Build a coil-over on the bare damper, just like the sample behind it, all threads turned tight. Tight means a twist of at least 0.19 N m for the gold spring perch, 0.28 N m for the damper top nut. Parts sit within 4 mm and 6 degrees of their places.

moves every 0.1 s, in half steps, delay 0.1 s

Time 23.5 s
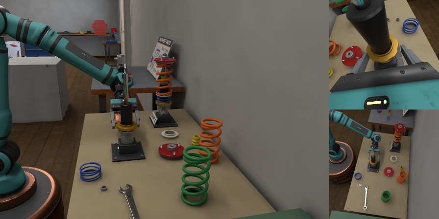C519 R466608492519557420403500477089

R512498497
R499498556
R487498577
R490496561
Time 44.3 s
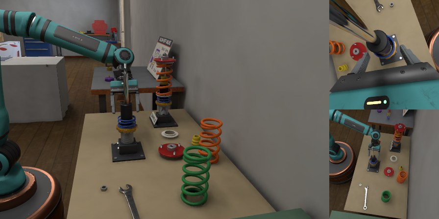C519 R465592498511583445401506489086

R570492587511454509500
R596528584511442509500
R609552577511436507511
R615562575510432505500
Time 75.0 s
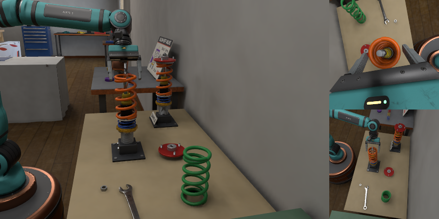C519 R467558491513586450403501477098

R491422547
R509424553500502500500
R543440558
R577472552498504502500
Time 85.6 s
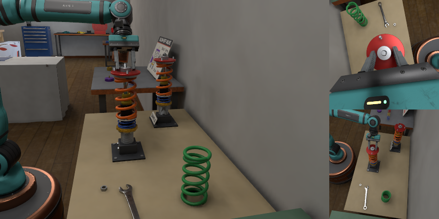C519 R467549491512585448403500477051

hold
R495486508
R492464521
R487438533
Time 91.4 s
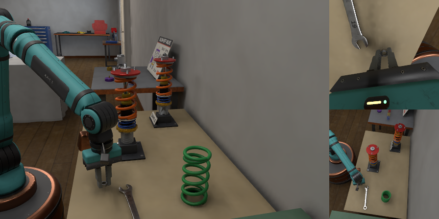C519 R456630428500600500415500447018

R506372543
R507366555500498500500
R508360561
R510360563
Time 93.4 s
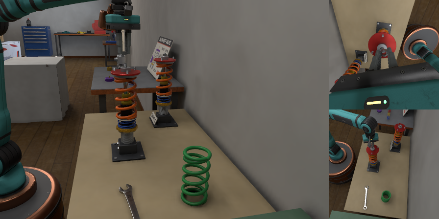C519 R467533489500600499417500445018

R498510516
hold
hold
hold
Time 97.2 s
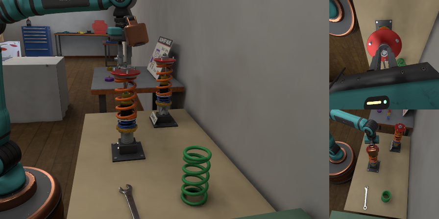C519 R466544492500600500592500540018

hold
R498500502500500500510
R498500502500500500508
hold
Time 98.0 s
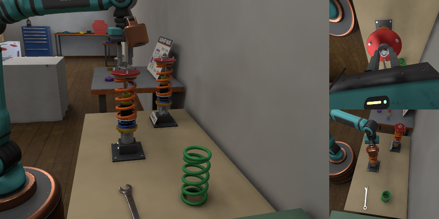C519 R467544492500600500592500540026

R520498478
R507498513
R485496555
R464496565
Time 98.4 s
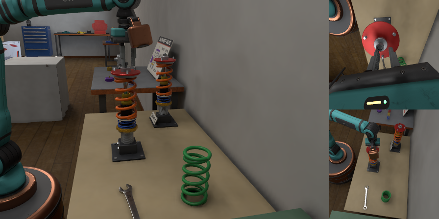C519 R470544489500600500592500540027

R457496550
R474498502
R499498446
R522498434
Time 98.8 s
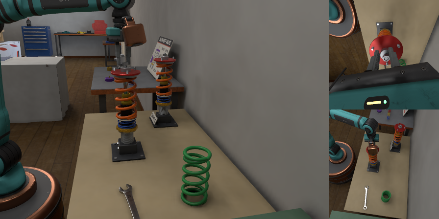C519 R464544495500600499592500540027

R535498453
R520498502
R497498556
R471496570
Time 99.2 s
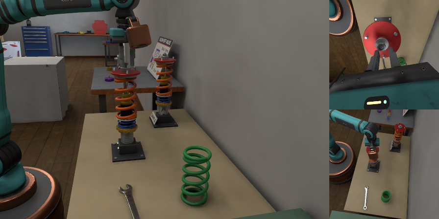C519 R469545489500600500592500540027

R459496548
R474498500
R499498444
R523498432
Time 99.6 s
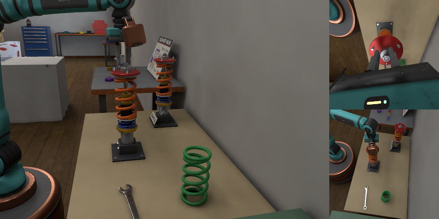C519 R464544495500600499592500540027

R535498453
R520498502
R497498556
R471498570
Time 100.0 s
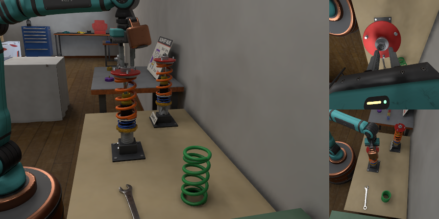C519 R469545489500600500592500540027

R459496548
R474498502
R499498446
R522498434
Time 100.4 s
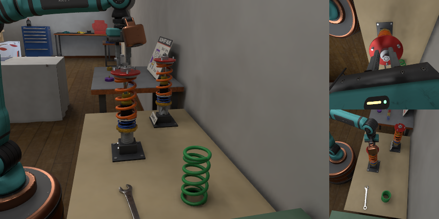C519 R464545495500600499592500540027

R535498453
R520496500
R497498556
R471498570
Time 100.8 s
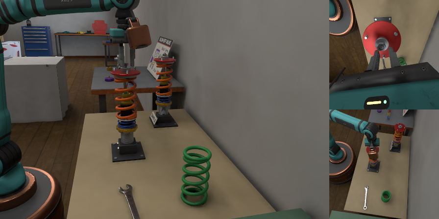C519 R469545489500600500592500540027

R459496548
R474498500
R499498446
R522498434
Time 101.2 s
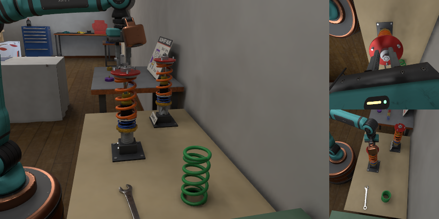C519 R465545494501600500592500540028

R535498453
R520498502
R497498556
R471498570
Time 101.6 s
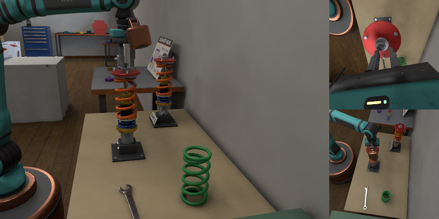C519 R469545489500600500592500540027

R459496548
R474498500
R497498443
R519498431
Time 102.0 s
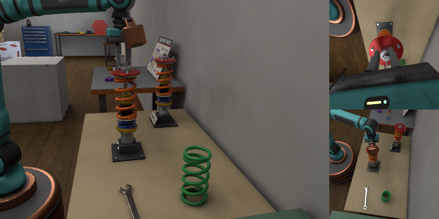C519 R464545495500600499592500540027

R523498450
R514496477
hold
R504498502
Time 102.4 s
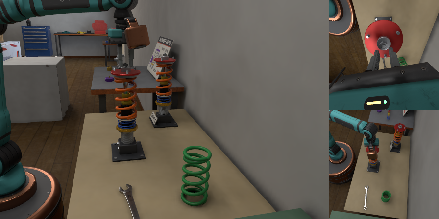C519 R468545487500600500592500540026

hold
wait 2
R504496504
R507496513
R494496542
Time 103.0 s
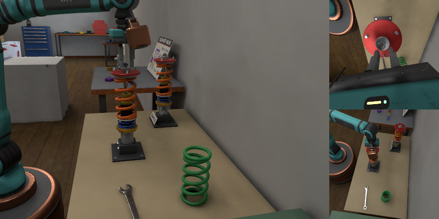C519 R469545487500600500592500540026

R475498568
R458498560
R463498531
R487498471
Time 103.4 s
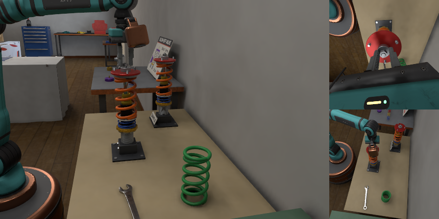C519 R466545495500600499592500540026

R511496431
R532498441
R531498473
R509498531
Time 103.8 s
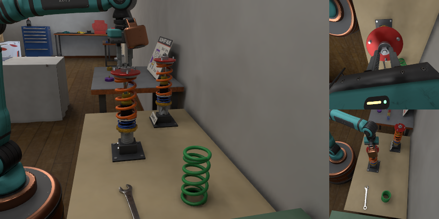C519 R467545489500600500592500540026

R483498569
R462496561
R463496531
R485498470
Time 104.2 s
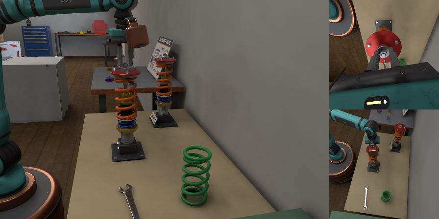C519 R466545495500600499592500540026

R510498433
R532498441
R533498473
R507498529
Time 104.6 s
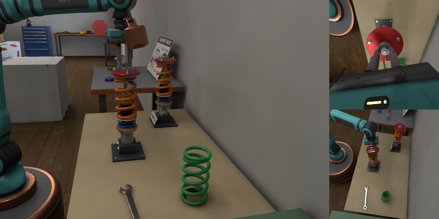C519 R467545489501600500592499540026

R483498569
R460496560
R463498529
R487498471
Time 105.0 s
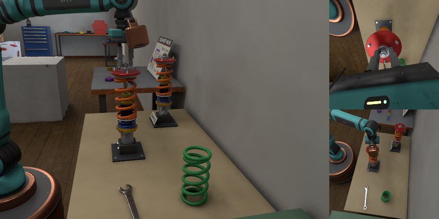C519 R466545495500600499592500540026

R512498433
R532498441
R531498473
R507498529
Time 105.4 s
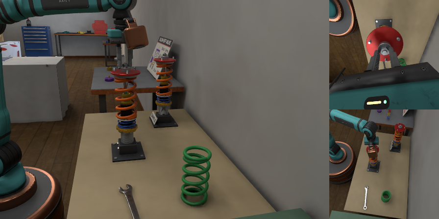C519 R468545488500600500592500540026

R483498569
R462496561
R463498531
R487498471
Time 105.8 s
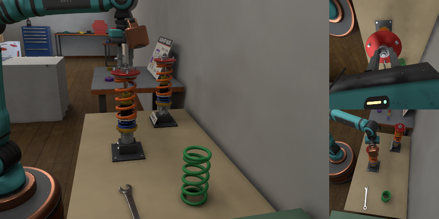C519 R466545495500600499592500540026

R510496433
R532498441
R531498473
R507498529
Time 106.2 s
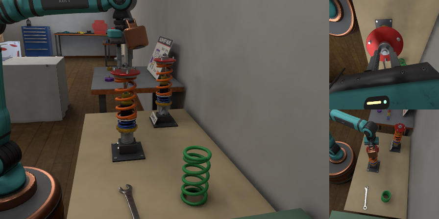C519 R467546489500600500592499540026

R483498569
R462496561
R463498529
R487498471
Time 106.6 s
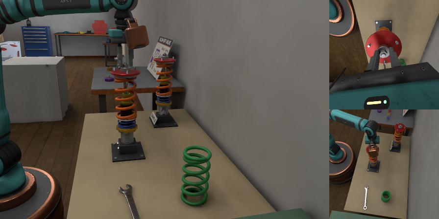C519 R465546496500600499592500540026

R510498433
R532498443
R531498473
R509496531
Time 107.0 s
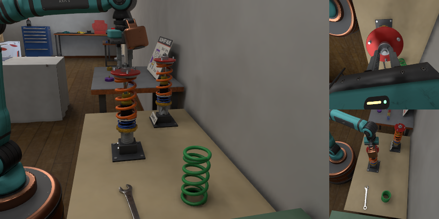C519 R467546489500600500592500540026

R485498569
R468496563
R472496540
hold
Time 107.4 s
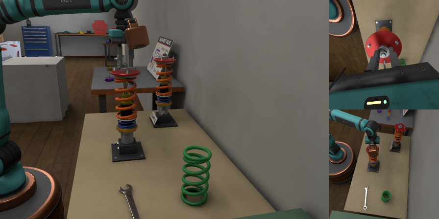C519 R466546495500600499592500540027

hold
hold
hold
R496498502
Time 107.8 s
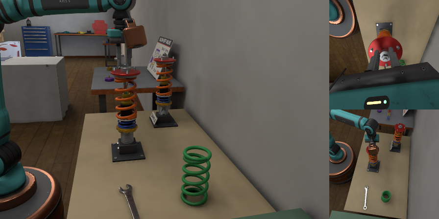C519 R465546496500600500592500540026

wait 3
R496496500
hold
hold
R490498497500458500508
R485498493500416500500
R483498486500384500500
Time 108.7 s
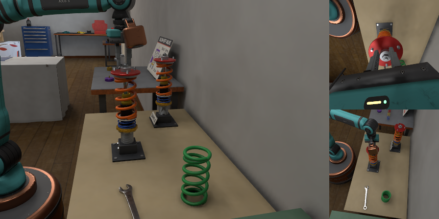C519 R464546496500600500590500544034

R488496483500374500500
R494498481500372500500
R498498480500370500500
R502498482500370500500
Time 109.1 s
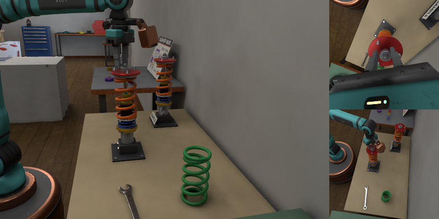C519 R463546494500600500540500592034

R507496487500370500500
R511496493500372500500
R512498497500372500500
R512498503500372500500
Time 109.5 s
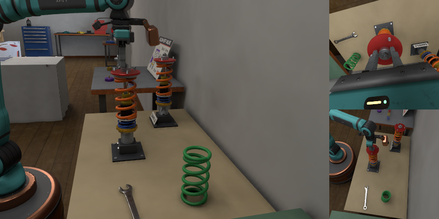C519 R464546491500600500466500594034

R511496507500378500476
R507496507500412500500
hold
hold
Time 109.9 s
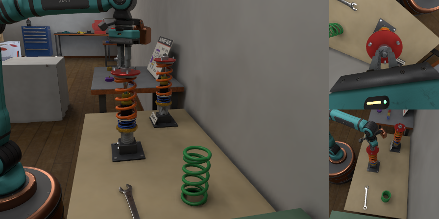C519 R466546491500600499414500550018

R499496506500504500500
R499496506500546498500
R499496506502590498500
R499496506502622498500
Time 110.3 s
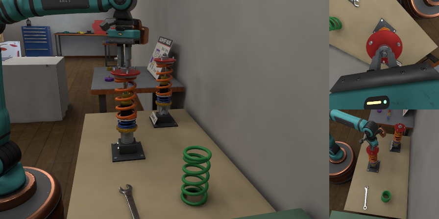C519 R466546491500600499413500550018

R499496506502634498500
R502496504500638496500
R502496504500640496500
R502496502500640496500
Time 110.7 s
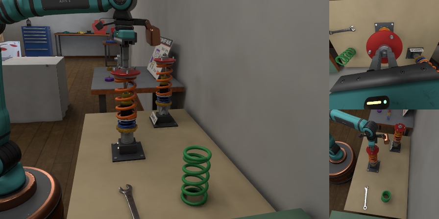C519 R466546491499600500468500595018

R504496502500640496500
R502496500498640496500
R502496498498642498500
R502496498498642498500
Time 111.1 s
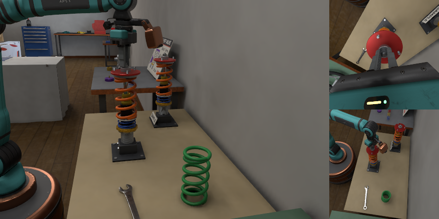C519 R466546492499600500547500589018

R502496496498638498500
R500496496498620498500
R499496494498600498500
R499496494498580500500
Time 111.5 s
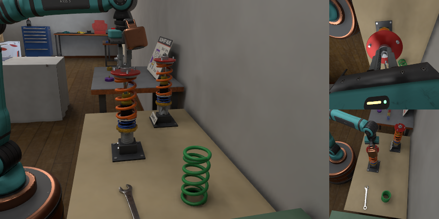C519 R466546493500600501595500530018

R497496494498564500500
R496496496498548500500
R496496498498536500500
hold
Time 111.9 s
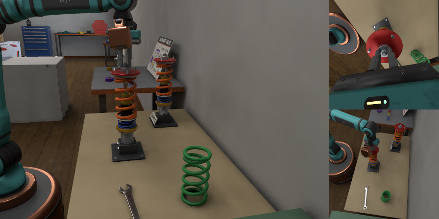C519 R467546492501600501600500493020

hold
hold
hold
R496496500498506500514
hold
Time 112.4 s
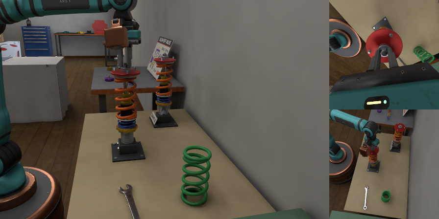C519 R467546492500600500599500486020

hold
hold
hold
R496496500
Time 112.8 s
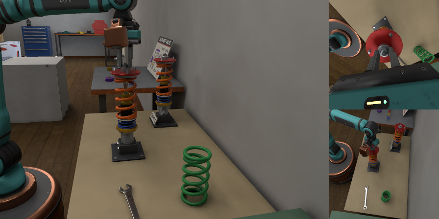C519 R467546492500600500599500485034

R496492500
R496470502
R492444501
R478424504
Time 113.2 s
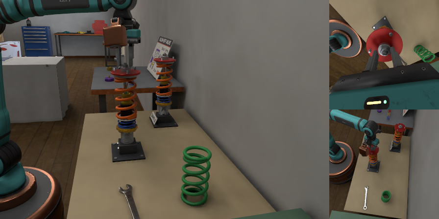C519 R466544492500600499599500484034

R455416506
R425424509
R396436512500500500540
R380452515500500500540
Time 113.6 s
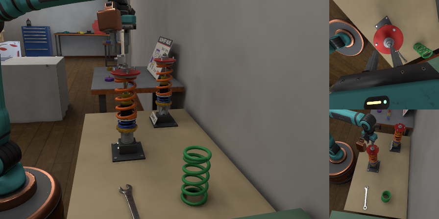C519 R461532492501600499599499483034

R378464514500500500540
R390472514500500500540
R409480511502500500532
R433484508
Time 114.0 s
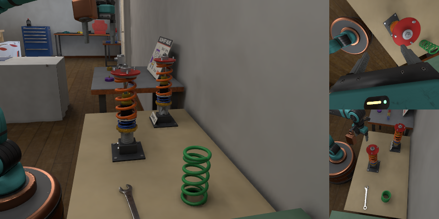C519 R441525495501600499599499483100

R453488506
R474492503500500502500
R486496503
hold
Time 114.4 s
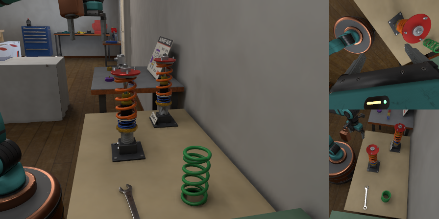C519 R432523496501600500599499483110

R496498500
hold
hold
hold
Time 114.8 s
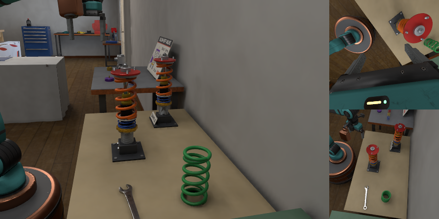C519 R432523496500600500599500483110

hold
hold
hold
hold
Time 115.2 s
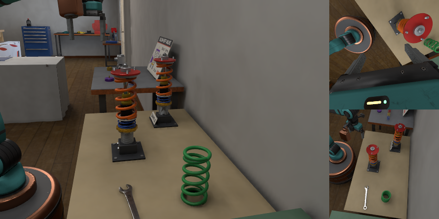C519 R432523496500600500599500483110

done
